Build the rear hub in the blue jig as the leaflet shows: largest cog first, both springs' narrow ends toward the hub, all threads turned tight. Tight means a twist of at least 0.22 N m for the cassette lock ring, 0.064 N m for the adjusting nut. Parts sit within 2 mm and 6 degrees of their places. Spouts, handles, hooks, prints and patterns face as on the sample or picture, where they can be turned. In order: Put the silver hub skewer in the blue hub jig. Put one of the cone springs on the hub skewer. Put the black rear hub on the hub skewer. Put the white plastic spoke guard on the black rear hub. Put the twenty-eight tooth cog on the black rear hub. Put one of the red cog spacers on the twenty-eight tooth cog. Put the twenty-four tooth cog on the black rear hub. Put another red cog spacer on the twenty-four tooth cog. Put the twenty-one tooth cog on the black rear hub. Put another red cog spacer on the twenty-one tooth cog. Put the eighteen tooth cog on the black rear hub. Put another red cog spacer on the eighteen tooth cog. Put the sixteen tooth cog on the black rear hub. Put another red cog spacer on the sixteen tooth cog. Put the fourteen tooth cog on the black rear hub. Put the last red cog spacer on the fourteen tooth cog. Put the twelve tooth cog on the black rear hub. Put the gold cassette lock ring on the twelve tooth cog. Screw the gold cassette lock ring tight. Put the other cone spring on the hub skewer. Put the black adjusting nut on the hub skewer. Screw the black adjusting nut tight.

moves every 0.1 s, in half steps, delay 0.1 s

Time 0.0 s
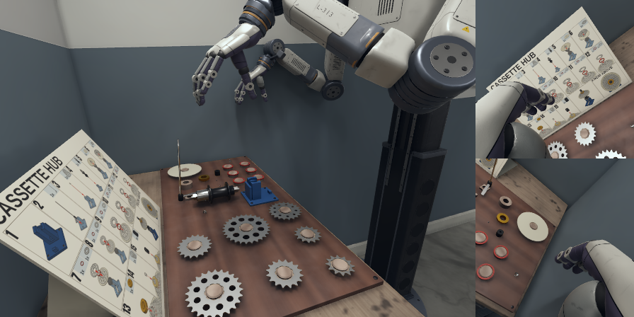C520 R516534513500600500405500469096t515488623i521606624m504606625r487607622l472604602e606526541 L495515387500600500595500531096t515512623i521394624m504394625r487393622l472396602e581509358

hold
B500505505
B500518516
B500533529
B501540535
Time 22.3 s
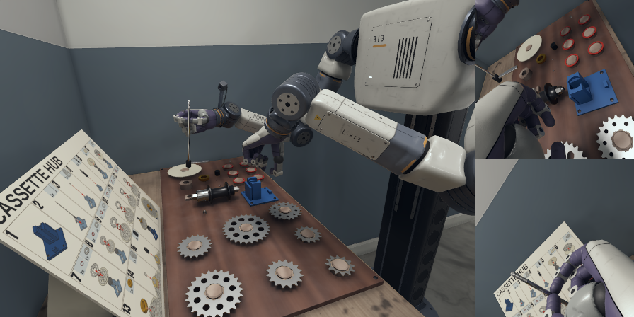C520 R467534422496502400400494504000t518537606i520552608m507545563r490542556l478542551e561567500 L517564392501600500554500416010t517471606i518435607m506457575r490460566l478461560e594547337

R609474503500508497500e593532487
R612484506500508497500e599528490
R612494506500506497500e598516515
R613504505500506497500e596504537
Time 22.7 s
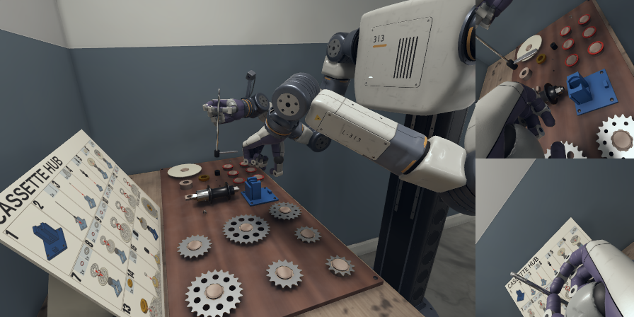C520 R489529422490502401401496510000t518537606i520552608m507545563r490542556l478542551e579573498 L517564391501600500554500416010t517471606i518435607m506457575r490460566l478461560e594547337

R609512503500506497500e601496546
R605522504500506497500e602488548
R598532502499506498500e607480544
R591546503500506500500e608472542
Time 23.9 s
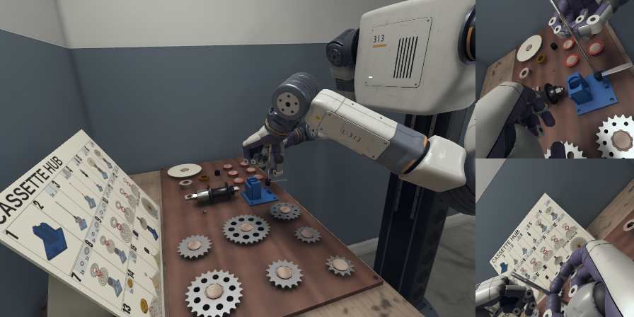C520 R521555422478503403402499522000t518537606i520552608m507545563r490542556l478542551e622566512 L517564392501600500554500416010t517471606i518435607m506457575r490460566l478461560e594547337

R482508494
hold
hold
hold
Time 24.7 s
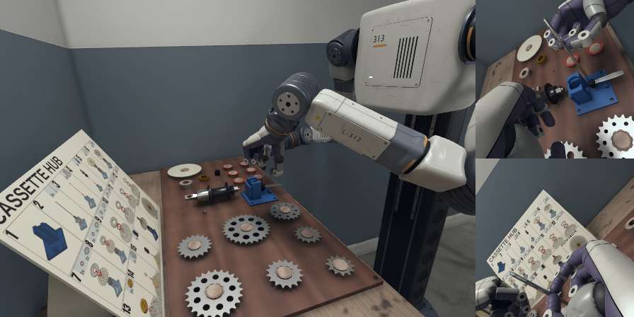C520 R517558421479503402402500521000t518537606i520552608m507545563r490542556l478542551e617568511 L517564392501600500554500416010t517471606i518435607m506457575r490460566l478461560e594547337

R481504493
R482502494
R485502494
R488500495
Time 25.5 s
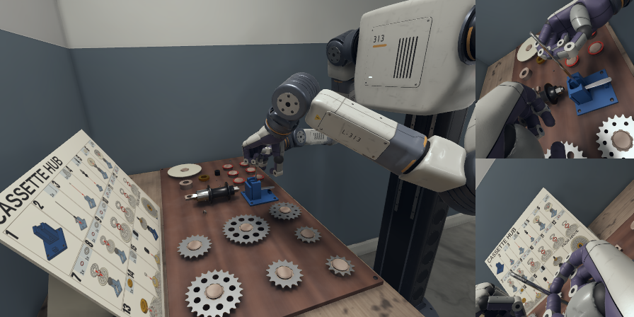C520 R512559419480503402402500520000t518537606i520552608m507545563r490542556l478542551e610570510 L517564392501600500554500416010t517471606i518435607m506457575r490460566l478461560e594547337

hold
hold
hold
R498502501500498500500
R498504501
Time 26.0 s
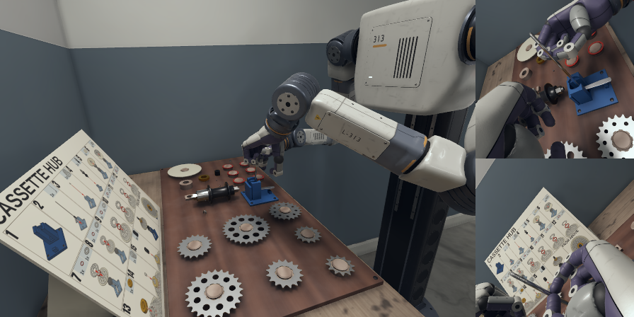C520 R512559418480503402402500520000t518537606i520552608m507545563r490542556l478542551e610570510 L517564392501600500554500416010t517471606i518435607m506457575r490460566l478461560e594547337

R497504500500498500500
hold
R500502500500498500500
R500506500
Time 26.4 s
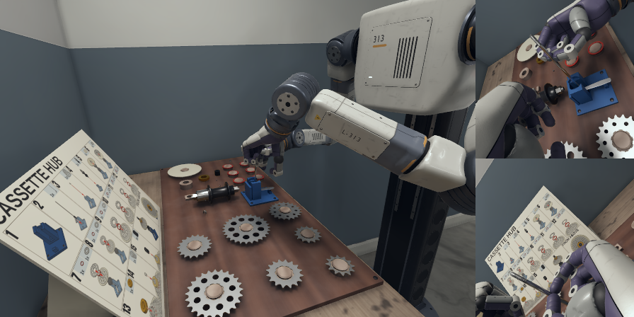C520 R511560418481503402402500519000t518537606i520552608m507545563r490542556l478542551e608570511 L517564392501600500554500416010t517471606i518435607m506457575r490460566l478461560e594547337

R498508501
R494506502
R490506503
R488508505
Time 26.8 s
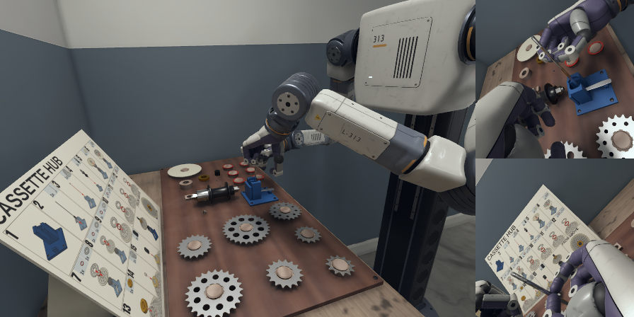C520 R511561419482503402402500518000t518537606i520552608m507545563r490542556l478542551e607570512 L517564392501600500554500416010t517471606i518435607m506457575r490460566l478461560e594547337

R487508506
hold
hold
hold
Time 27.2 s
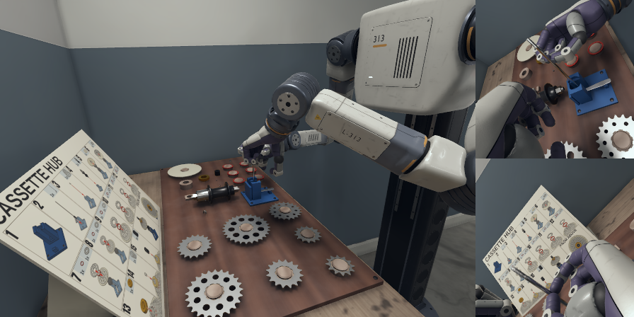C520 R509562419482503402402500518000t518537606i520552608m507545563r490542556l478542551e605570514 L517564392500600500554500416010t517471606i518435607m506457575r490460566l478461560e594547337

Rt500504498i500497498r500501500 L486500502500492503500
Rt500501499i500499499 L470498507500484503500
Rt500499500i500501500r500499500 L451496513500476500500
Rt500496500i500503500r500499500 L439496514500470500500
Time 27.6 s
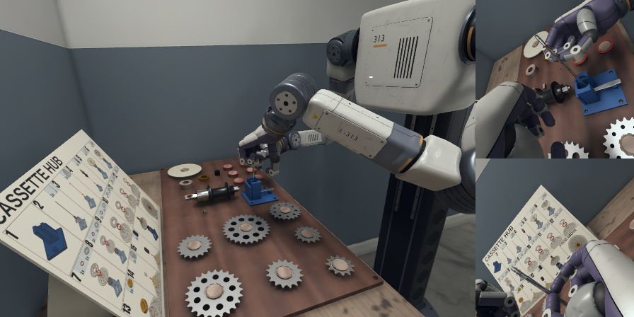C520 R509562419482503402402500518000t519537606i519552608m507545563r490543556l478542551e605570514 L513564392499600500560501420010t517471606i518435607m506457575r490460566l478461560e593547338

Rt500494501i500506500 L432500515501466502500
Rt499489500i499514500m500499505r500500503l501498502 L431502514500462503500
Rt499492502i498512500m500499506r500499504l501497503 L432504515500462503500
R498500501t499497500m500500506r500499507l500498505 L433508514500460503500
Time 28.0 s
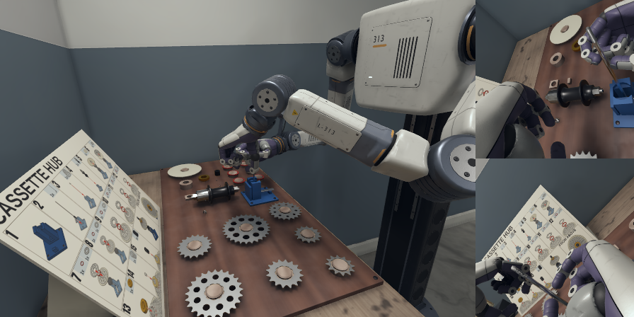C520 R509562419482503402402500518010t518528606i519562608m507544566r490542558l479541552e605570514 L499563395499600500578501437010t517471606i518435607m506457575r490460566l478461560e587545344

R501500510m500500506 L439516514500462503500
R504500523m500499505r500500504l500500502 L441518513500462503500
R507498533l501500502 L445524512500462503500
R508498538r500500502 L449528511500460503500
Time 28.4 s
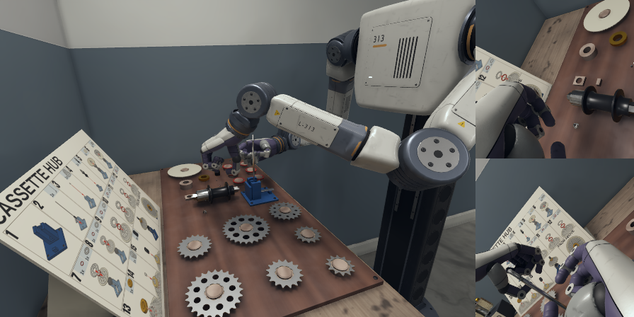C520 R509562422482503402402500518013t517527606i517567608m507543573r490541564l478539556e605569516 L487567398498600500592502460010t517471606i518435607m506457575r490460566l478461560e581544353

R507498536m500500501l500500502 L456536510500462503500e484496531
R504498530l500500502 L459542511500462503500e482488523
R501500517 L465550508501462502500e483484514
R501500504 L470558507501460502500e483484514
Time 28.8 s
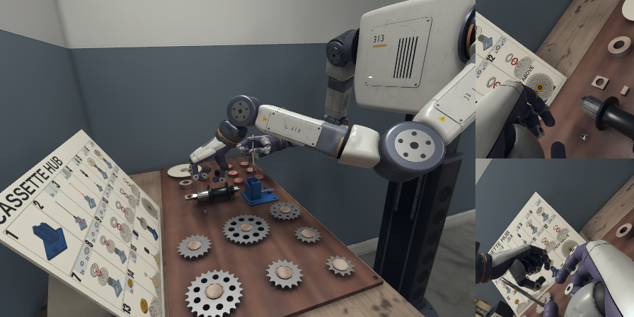C520 R510562429482503402402500518013t517527606i517567608m507543574r490541566l479539559e606565523 L478574400497600500599503485010t517471606i518435607m506457575r490460566l478461560e577543360

L478568505500462503500e486486514
L484572503500466503500e487488516
L491564502500476503500e492492512
L497554500e494494508
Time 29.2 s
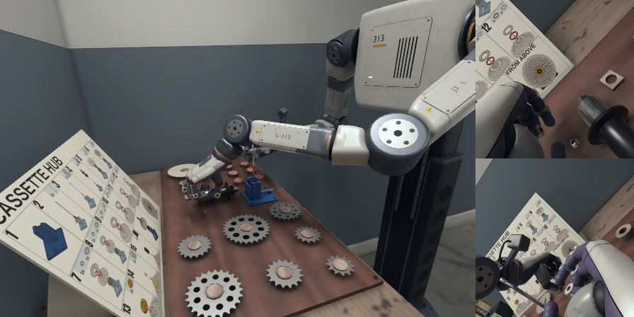C520 R510562429482503402402500518013t517527606i517567608m507543574r490541566l479539559e606565524 L474588401496600499599504510010t517471606i518435607m506457575r490460566l478461560e573539363

L499532498500496500500e497496503
Le498498501
hold
hold
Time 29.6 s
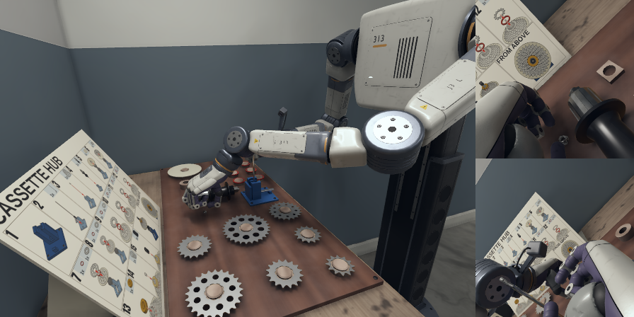C520 R510562429482503402402500518013t517527606i517567608m507543574r490541566l479539559e606565524 L473593401496600499599504514010t517471606i518435607m506457575r490460566l478461560e572539364

hold
Rt500499501i500501502m500500501
Rt501494509i500509511m499501512
Rt501480517i500523517m498515535
Rt501470516i504533513m499537546
Rt498469507i506525505m501557536
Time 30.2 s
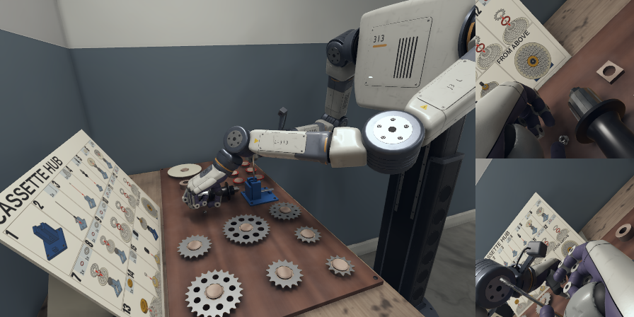C520 R510562429482503402402500518026t518520616i517578620m506544589r490541566l479539559e606565524 L473593401496600499599504513010t517471606i518435607m506457575r490460566l478461560e572539364

Rm502547516
Rt497490498i503505499m501528502
Rm500511499
hold
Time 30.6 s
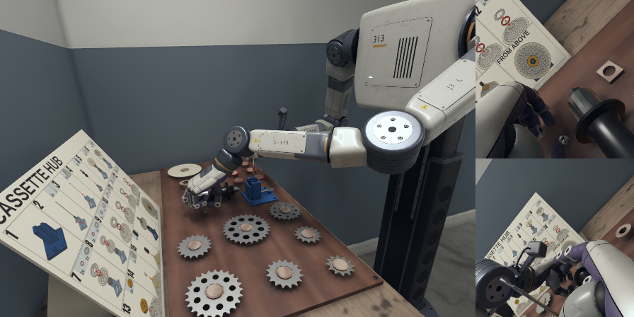C520 R510562429482503402402500518096t516490623i523603625m506602625r490541566l479539559e606565524 L473593401496600499599504513010t517471606i518435607m506457575r490460566l478461560e572539364

Rm500502500
hold
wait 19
Re506502495
hold
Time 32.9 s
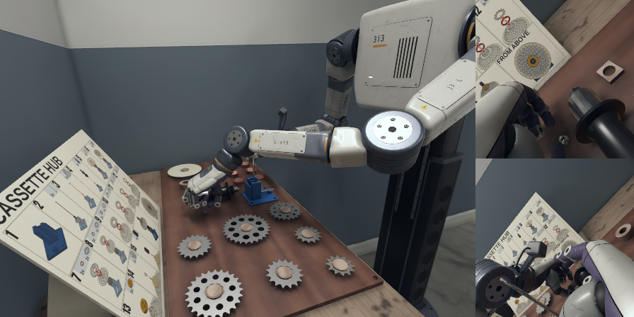C520 R510562429482503402402500518096t515488623i523606624m506607625r490541566l479539559e606565524 L473593401496600499599504513010t517471606i518435607m506457575r490460566l478461560e572539364

Re513506484
Re517508480
Re521510475
Re521510472
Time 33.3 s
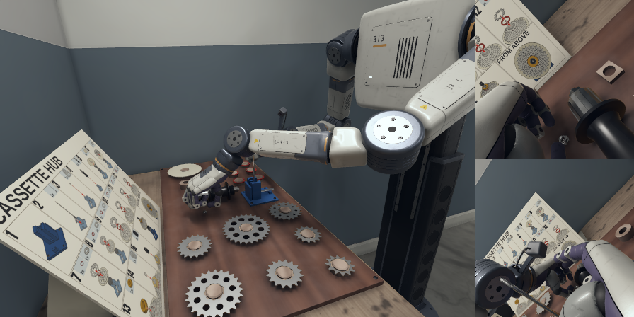C520 R510562429482503402402500518096t515488623i523606624m506607625r490541566l479539559e608566521 L473593401496600499599504513010t517471606i518435607m506457575r490460566l478461560e572539364

Re528512461
Re535514448
Re539516434
Re529512447
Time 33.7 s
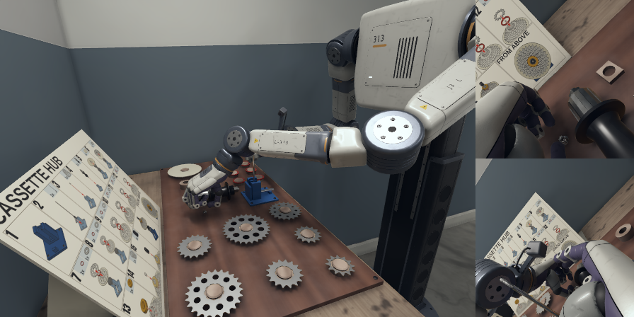C520 R510562429482503402402500518096t515488623i523606624m506607625r490541566l479539559e613568514 L473593401496600499599504513010t517471606i518435607m506457575r490460566l478461560e572539364

hold
hold
hold
hold
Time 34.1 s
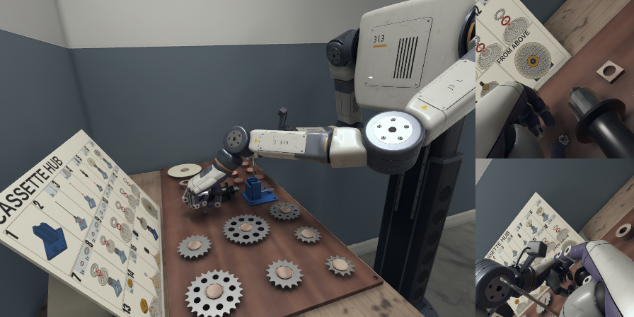C520 R510562429482503402402500518096t515488623i523606624m506607625r490541566l479539559e617570507 L473593401496600499599504513010t517471606i518435607m506457575r490460566l478461560e572539364

hold
hold
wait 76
R483500514501498502500t500517501i500485501m500487500e475496529 L500510500
R463502528503496503500e448492554 L500522500e498496501
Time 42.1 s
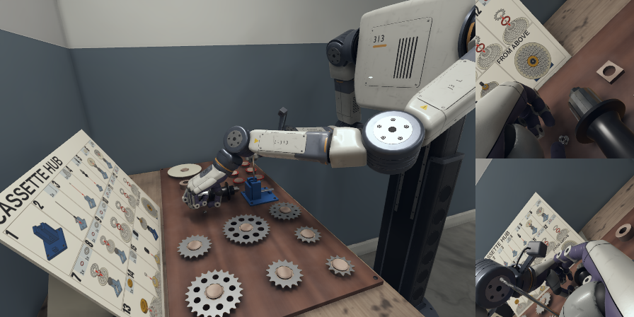C520 R510562429482503402402500518096t515488623i523606624m506607625r490541566l479539559e617569507 L473593401496600499599504513010t517471606i518435607m506457575r490460566l478461560e572539364

R437506543506492508500t500515501i501488500m500488500 L500528503e496494501
R415510548511488509500t500513500i501490500m500488500 L497522503e496494501
R400510539516482516500t500508500i500489500m500488500 L498514501e498498501
R401508522517478520500t500507500i500495500m500489500 Le500498500
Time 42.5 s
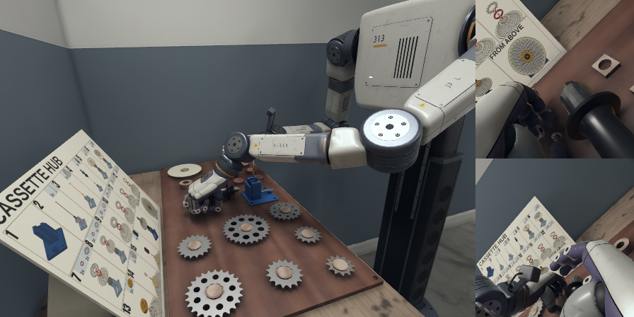C520 R499563436487507401401495513068t515507624i524588625m506591625r490541566l479539559e602568519 L473598401496600499599504513010t517471606i518435607m506457575r490460566l478461560e572538364

R412508503518474522500i500495500m500495500
R421510493521474522500t500501500i500499500m501500500
R426512486521474522500t500505500i500496500m500499500r500500499l500500499
R431512482521474522500t500501500i500499500r500499500l501500500
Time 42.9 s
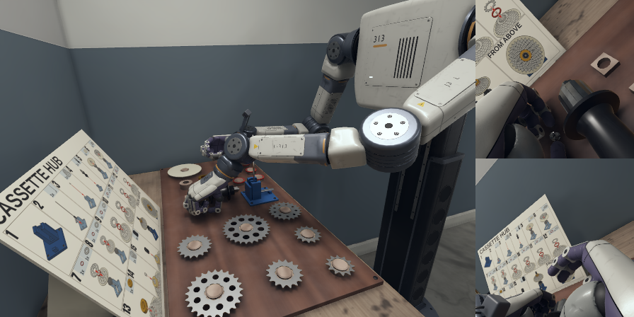C520 R482565439502518402402480494052t515514624i524580626m506581625r490541566l479539559e581568516 L473598401496600499599504513010t518471606i518435607m506457575r490460566l478461560e572538365

R434510480519476523500t500505500i500497500m500495500r500500499l500500499
R436508480518476522500t500498500i500501500m500499500r500500501l500500501
R450508484516480516500i500501500
R463504490513486513500i500501500
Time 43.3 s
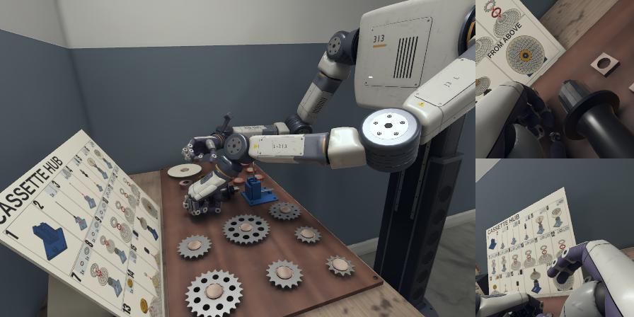C520 R469568435516532407409467473046t515517624i524578626m506578625r490540565l479539559e561564509 L473598401496600499599504513010t517471606i518435607m506457575r490460566l478461560e572538365

R481504495t500499500
hold
Lt500501501
hold
